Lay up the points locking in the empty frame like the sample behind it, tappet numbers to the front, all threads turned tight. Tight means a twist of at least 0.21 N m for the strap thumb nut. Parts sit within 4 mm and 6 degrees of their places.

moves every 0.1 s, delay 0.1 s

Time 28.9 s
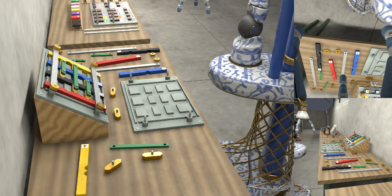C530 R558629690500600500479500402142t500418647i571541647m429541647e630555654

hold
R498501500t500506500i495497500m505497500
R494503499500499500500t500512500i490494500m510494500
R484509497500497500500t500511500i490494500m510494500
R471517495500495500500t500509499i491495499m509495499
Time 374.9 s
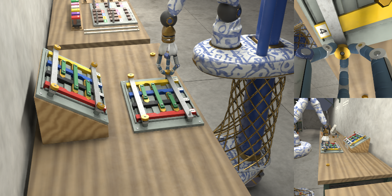C530 R522685626501600500436500577022t500479646i515510646m486511647e565553632

R501499499500559500500t500512494i485489491m516487489e511504482
R501498498501559499500t500505498i494495497m507494497
R500499498501556499500t500499500i500501500m499500500
R500499498500520500500i500501500m499500500
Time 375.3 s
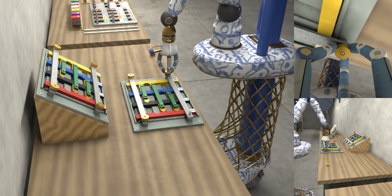C530 R522684626500600500517500598024t500479646i516511646m485512647e569555625

R500499499499473500500t500498500i501500499m499500499
R500499500499446501500t500497500i501500499m499499499
R500499500500439501500t500495500i504500499m496501499
R501499500500440501500t500495500i506501500m492503499
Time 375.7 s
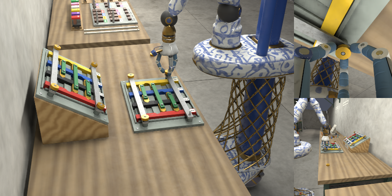C530 R522684626500600500468500595029t500476646i518513646m482513647e567553628

R500499500499440500500t500497500m491503499
R500500500499440500500m495501500
R500500500500441501500m499500500
R500499500500441501500
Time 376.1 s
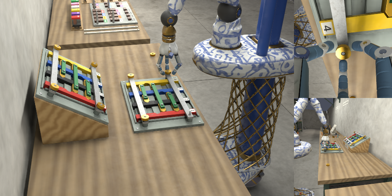C530 R522684626500600500403500523040t500472646i524514646m475515646e563552637

R500499500499441500500m501499500
R500500500499440500500
R500500500500440500500
R500500500500441501500
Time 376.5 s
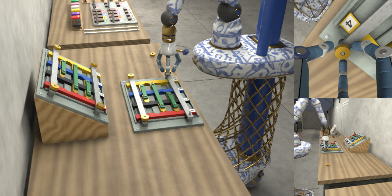C530 R522684625500600500415500447039t500472646i524514646m476514646e561551641

R500500500500441501500
R500500500500441500500
R500500500500441500500
R500500500500441500500
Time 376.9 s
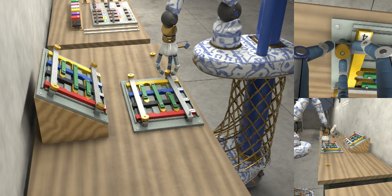C530 R522684625500600500499500400039t500472646i524514646m476514646e557551648

R500500500500441500500
R500500500499440500500
R500500500499440500500t500501500i500499500m501500500
R500501500500441500500t500504500i497498500m504498500
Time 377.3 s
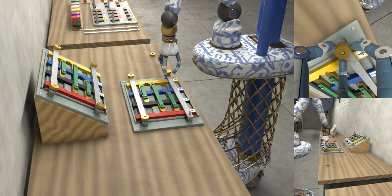C530 R523684625500600500570499429039t500472646i524514646m476514646e554552653

R500501500500443501500
R500500500500461501500t500504500i496498500m504498500
R500500500500484500500t500504500i496498500m504498500
Rt500504500m504498500
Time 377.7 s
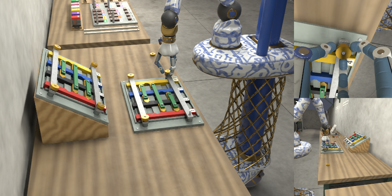C530 R523685625500600500599500490029t500478646i520512646m480512646e551553658

Rt500504500i496498500m504497500
R500499500500502500500t500499500i501500500m504497500
R500499500500521500500t500501499i498498499m502499499
R500500501500544500500t500508497i490494495m509495495
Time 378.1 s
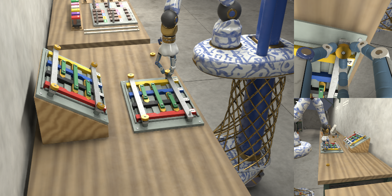C530 R523685625500600500597500477027t500479646i520511647m483511647e551553658

R500500501500557500500t500513495i483491492m515490491e509496484
R501500501500560500500t500516493i480489489m519488489
R501499500500560500500
R501499500500559499500i481490490m518490489
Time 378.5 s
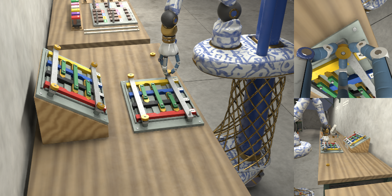C530 R522685625500600500545500411022t500480646i518510646m484509646e555551651

R501499500500559499500
R501499500500560499500
R502499500500560499500
R502499499500559499500
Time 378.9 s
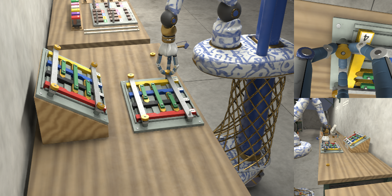C530 R522685626500600500458500409022t500481646i517510646m484509646e558551646

R502499499500559500500
R501499499501560500500e510500483
R501499499500560499500i483489490m520491489
R501499499500559499500
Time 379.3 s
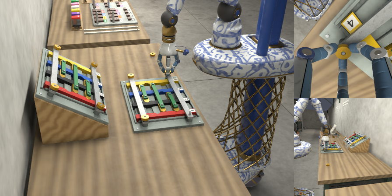C530 R522685626500600500403500476022t500481646i517510646m483509646e561551640

R501499499500559499500
R500499499500560499500
R500499499500560499500
R500499499501559500500
